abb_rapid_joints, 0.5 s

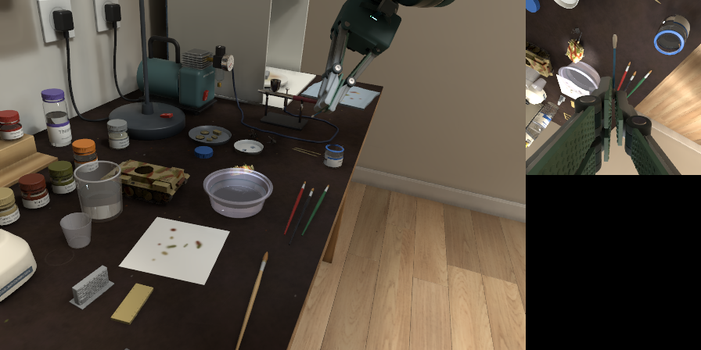R joints 86 44 142 40 108 33, 266 -736 145, 58 36 -73, -79 46 -40, 3. Torso joints 181. Camera 717 -120 389, -41 -77 -48, -90 42 8
MoveAbsJ [86.0,43.8,142.1,39.9,108.4,33.1], vmax, fine, tool0;
g_MoveTo 3.2;
Set_torso [181.4];

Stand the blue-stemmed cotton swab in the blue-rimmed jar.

MoveAbsJ [89.8,46.8,146.3,53.1,108.5,51.2], vmax, fine, tool0;
g_MoveTo 0.0;
